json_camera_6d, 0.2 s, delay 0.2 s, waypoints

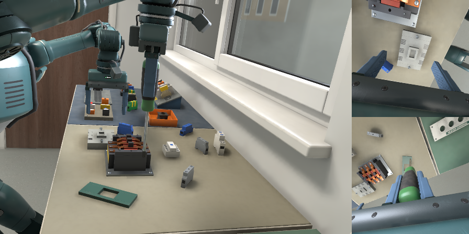R -51 -56 602, -12 95 30, 2 31 -95, 29. L -214 -22 958, -11 95 30, -97 -3 -26, 95. Base. Camera 402, 12 -95 -29
{"right": {"position": [-0.051, -0.056, 0.602], "rotation": [0.993, 0.109, 0.052, 0.016, 0.305, -0.952], "gripper": 0.029}, "left": {"position": [-0.214, -0.022, 0.958], "rotation": [0.235, 0.315, -0.919, -0.966, -0.029, -0.257], "gripper": 0.095}, "base": [0.000, 0.000, 0.000]}

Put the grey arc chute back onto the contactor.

{"right": {"position": [-0.050, -0.056, 0.602], "rotation": [0.993, 0.109, 0.052, 0.016, 0.304, -0.952], "gripper": 0.000}, "left": {"position": [-0.230, 0.007, 0.982], "rotation": [0.236, 0.316, -0.919, -0.965, -0.036, -0.260], "gripper": 0.095}, "base": [0.000, 0.000, 0.000]}
